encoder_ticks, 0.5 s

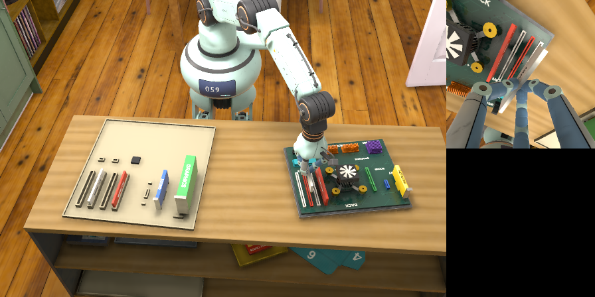R joints -29 56 53 -2 67 111, 586 325 117, 0 0 -100, 16 -99 0, 1, tips 0 -11 145, 4 5 145, -6 6 143. Torso joints 320. Base. Camera 1472 191 1176, -67 -9 -74, -9 100 -4
1718,2684,2652,2023,2814,3306,1,0,-11,145,4,5,145,-6,6,143,320,0,0,2048

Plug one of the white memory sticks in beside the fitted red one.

1696,2745,2597,2021,2809,3323,55,0,28,112,-36,-21,90,32,-19,96,320,0,0,2048
